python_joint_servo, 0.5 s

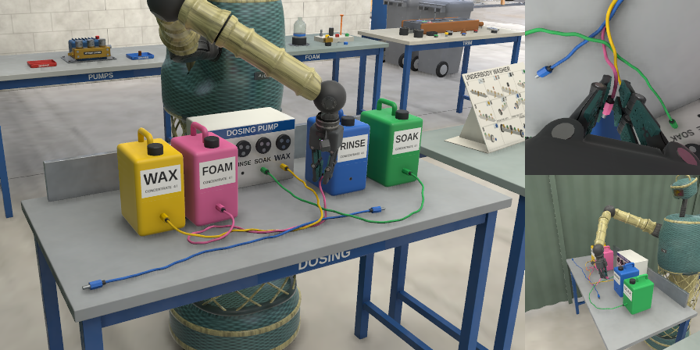R joints 116 30 46 101 121 61 107, 724 -116 107, -15 7 -99, -82 -56 8, 16. Torso joints 694. Base. Camera 2029 -1114 719, -80 49 -35, 52 85 1
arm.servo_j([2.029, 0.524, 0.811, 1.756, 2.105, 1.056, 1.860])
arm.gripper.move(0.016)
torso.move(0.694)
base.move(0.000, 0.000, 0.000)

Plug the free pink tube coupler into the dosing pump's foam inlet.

arm.servo_j([2.086, 0.685, 0.749, 1.900, 1.988, 1.165, 1.504])
arm.gripper.move(0.000)
